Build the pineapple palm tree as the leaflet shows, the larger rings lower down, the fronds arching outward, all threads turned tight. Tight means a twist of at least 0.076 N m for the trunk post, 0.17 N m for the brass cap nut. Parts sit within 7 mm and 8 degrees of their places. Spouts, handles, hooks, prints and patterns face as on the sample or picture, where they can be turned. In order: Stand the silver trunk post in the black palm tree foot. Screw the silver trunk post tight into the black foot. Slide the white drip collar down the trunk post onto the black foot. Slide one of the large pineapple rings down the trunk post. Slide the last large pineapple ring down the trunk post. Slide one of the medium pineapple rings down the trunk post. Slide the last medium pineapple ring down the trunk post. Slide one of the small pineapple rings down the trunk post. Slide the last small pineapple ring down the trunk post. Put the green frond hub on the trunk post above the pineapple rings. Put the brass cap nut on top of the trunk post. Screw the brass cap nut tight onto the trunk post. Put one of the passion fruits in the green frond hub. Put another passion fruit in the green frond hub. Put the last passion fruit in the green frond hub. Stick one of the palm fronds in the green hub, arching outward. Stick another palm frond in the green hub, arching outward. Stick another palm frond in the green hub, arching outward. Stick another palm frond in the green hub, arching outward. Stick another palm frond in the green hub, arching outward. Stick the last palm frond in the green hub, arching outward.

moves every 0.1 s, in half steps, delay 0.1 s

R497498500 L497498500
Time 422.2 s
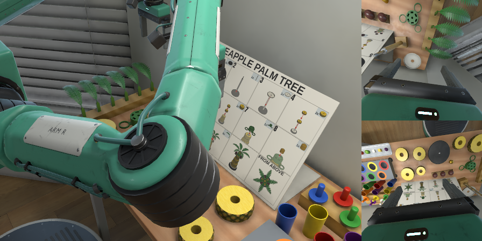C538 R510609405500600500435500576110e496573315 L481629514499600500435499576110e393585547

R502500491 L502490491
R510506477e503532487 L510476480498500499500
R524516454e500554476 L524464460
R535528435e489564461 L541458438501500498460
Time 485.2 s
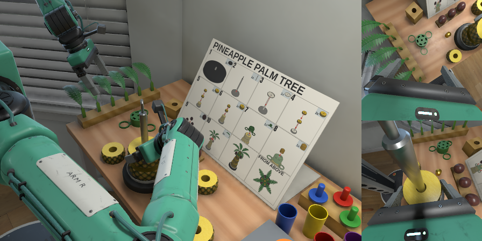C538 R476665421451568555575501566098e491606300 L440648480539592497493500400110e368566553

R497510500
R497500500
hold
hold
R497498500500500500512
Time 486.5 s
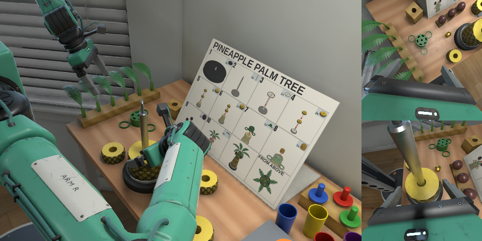C538 R480663416451568555575500566110e488605298 L440648480539592497493500400110e368566553

R528488453500472500500
R524506454500466500497
R517516459498464499500
R513520464498462499497
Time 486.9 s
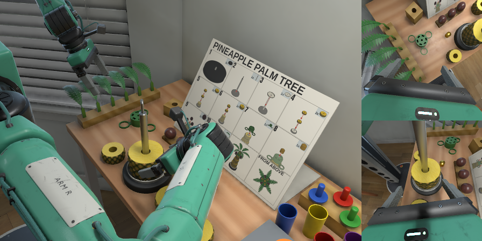C538 R486661406441568544559500580107e486605296 L440648480539592497493500400110e368566553

R512522465500462500500
R513528467500462500497
R515532465498462499500
R515532465498466499500
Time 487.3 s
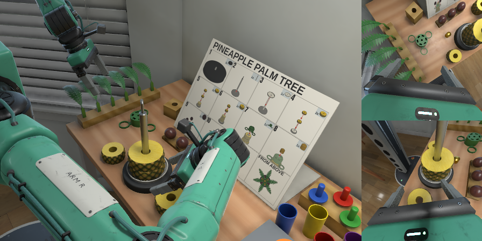C538 R490667398431568525534500594101e491606301 L440648480539592498493500400110e368566553

R512530468500470500500
R507522480500480500500
R502510491498490499500
R498500499498498499497
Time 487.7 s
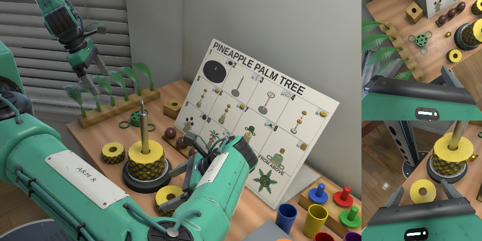C538 R492673393427568512516500599101e495607305 L440648480539592498493500400110e368566553

hold
hold
hold
hold
R498510499
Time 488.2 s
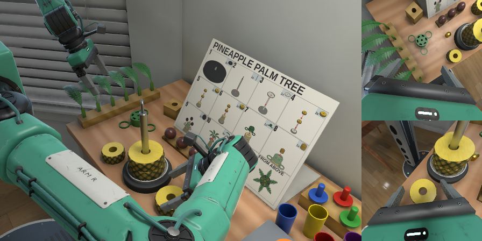C538 R492673393428568511516500599098e495607305 L440648480539592498493500400110e368566553

R498522499
R498530499
R497532500
R497528500
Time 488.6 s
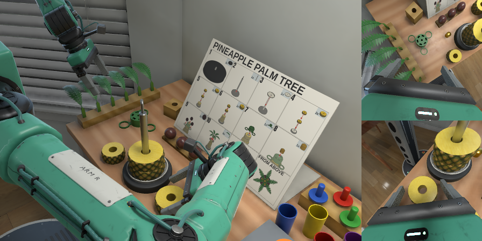C538 R493678392427568511516500599098e496607306 L440648480539592498493500400110e368566553

R497522500
R497512500
hold
hold
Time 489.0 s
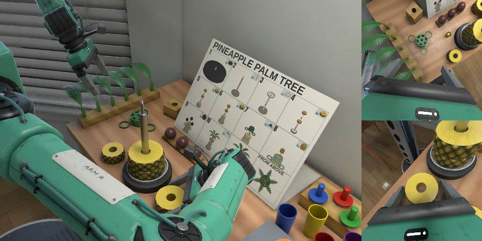C538 R492683393427568511516500599098e497608308 L440648480539592497493500400110e368566553

R497496500500500500497
hold
R498498499500500500497
hold
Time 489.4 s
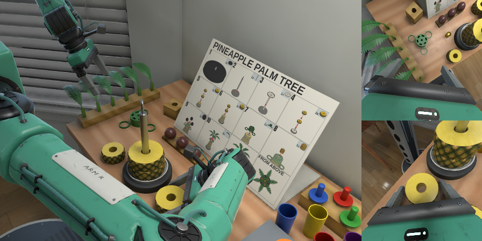C538 R492683393427568511516500599092e497608308 L440648480539592497493500400110e368566553

R497498500498500499497
hold
R497498500501500498497
hold
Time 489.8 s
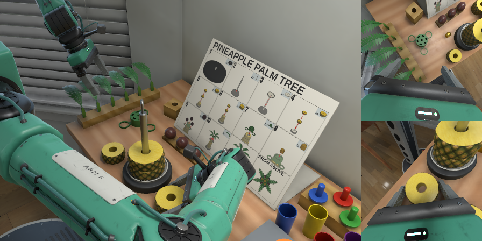C538 R492683392428568511516501599086e497608308 L440648480539592497493500400110e368566553

R497498500500500500497
hold
R497494500
R497478500
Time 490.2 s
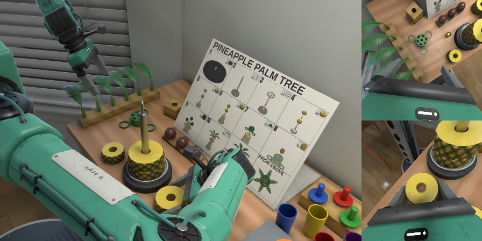C538 R492683392428568511516500599084e497608307 L440648480539592497493500400110e368566553

R497458503500502500497
R494430510500506500500
R488408514500508500500
R487398518500512500500
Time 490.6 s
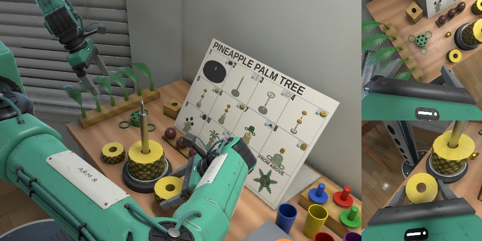C538 R492672394428568513519500598083e495607305 L440648480539592497493500400110e368566553

R484396521500514500500
R485396524502518501500
R485396527502520501500
R482398530500520500500
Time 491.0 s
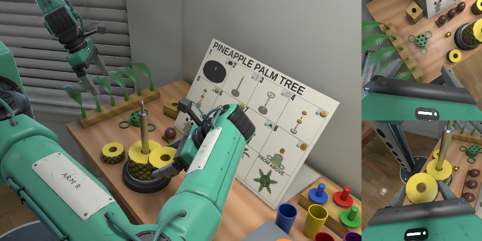C538 R489650398430568522530500595083e491605301 L440648480539592497493500400110e368566553

R478400534500518500500
R479398533502520501500
R482400530502520501500
R485412529500518500500
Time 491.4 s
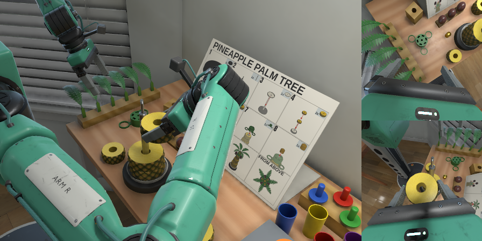C538 R486628405435569532544500590083e490603300 L440648480539592497493500400110e368566553

R484428534499516502500e517484517 Le500500500
R475454544500512503500
R465474555502510501500
R466492548500506500500
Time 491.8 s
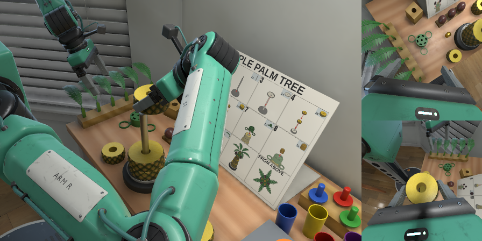C538 R481615414438569539554501584083e494600303 L440648480539592498493500400110e368566553

R474496536500504500500
R486496519
R493498505
hold
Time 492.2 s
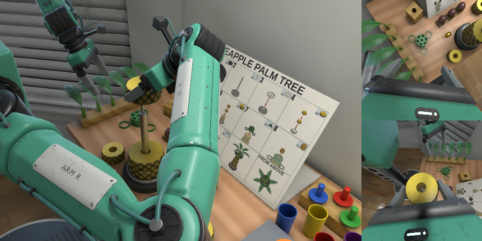C538 R477615420439569540556501583083e497599308 L440648480539592497493500400110e368566553

hold
R490512502
R483528504
R487544502
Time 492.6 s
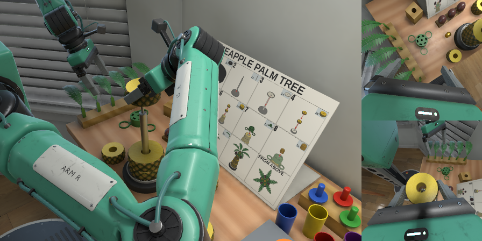C538 R476617420439568540556501583083e497599308 L440648480539592498493500400110e368566553

R494554500
R497552500
R497548500
R497560500
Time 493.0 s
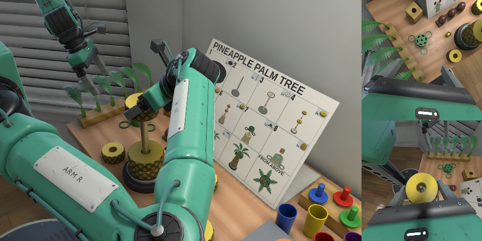C538 R475628420439568540556501583083e496601307 L440648480539592498493500400110e368566553

R498576499
R498588499
R497590500
R497580500
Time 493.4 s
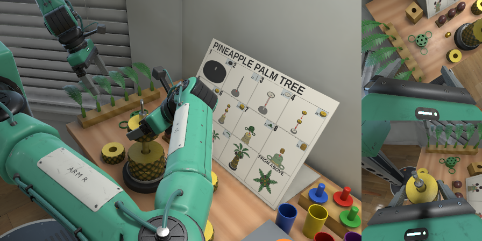C538 R475646420439568540556501583083e496604306 L440648480539592498493500400110e368566553

R498562499
R498542499
R497526500e506500505
R497512500e505496504
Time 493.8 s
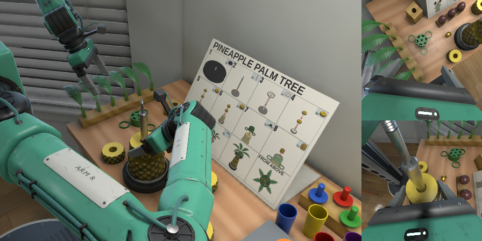C538 R475659420439568540556501583083e496606307 L440648480539592498493500400110e368566553

Re506496502
hold
hold
R497498500500500500514 L497498500
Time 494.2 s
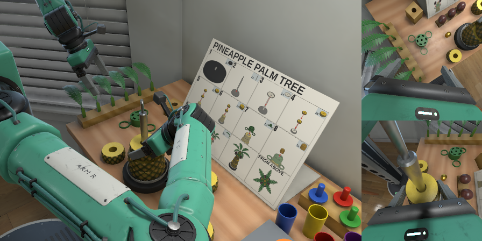C538 R475660420439568540556501583083e497605307 L440648480539592497493500400110e368566553

hold
hold
R499498502
R500496500
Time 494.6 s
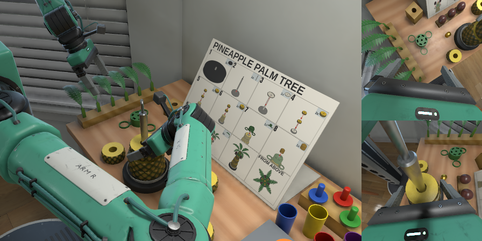C538 R475660420439568540556501583097e497605307 L440648480539592498493500400110e368566553

R509486492
R521472482
R534460471501498498500
R541458462500494500500
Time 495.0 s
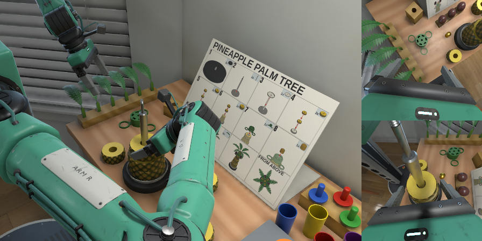C538 R479656418439568540556501583097e495605305 L440648480539592497493500400110e368566553

R546474445500484500500
R545494430500472500500
R541510426500466500500
R535520430498464499500
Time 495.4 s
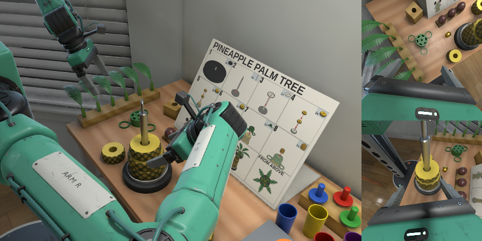C538 R489652405434568531543500590097e492604301 L440648480539592498493500400110e368566553

R528524434498462499500
R524526439500462500500
R525530442500462500500
R525532442498462499500
